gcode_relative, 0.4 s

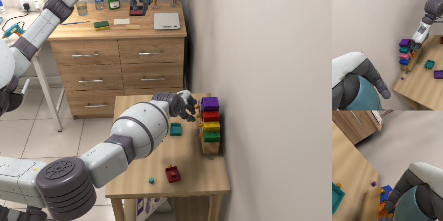R 887 85 931, 49 6 -87, 18 97 17, 3, tips 22 42 152, 24 77 154, 9 54 90. L 686 471 1208, 0 0 -100, -81 59 0, 12, tips 21 -36 153, 23 -81 155, 9 -54 93. Base. Camera 744 -831 1834, 3 72 -69, 100 -5 -1

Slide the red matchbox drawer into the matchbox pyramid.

T1 G91 G1 X-29.8 Y-39.4 Z-21.2 A-1.0 B0.8 C-17.4 S9.1
T1 M100 (thumb) -1.0 -10.7 2.9
T1 M100 (index) -1.0 7.5 2.7
T1 M100 (middle) 0.0 0.3 4.8
T2 G91 G1 X0.0 Y0.0 Z0.0 A0.0 B0.0 C0.0 S11.5
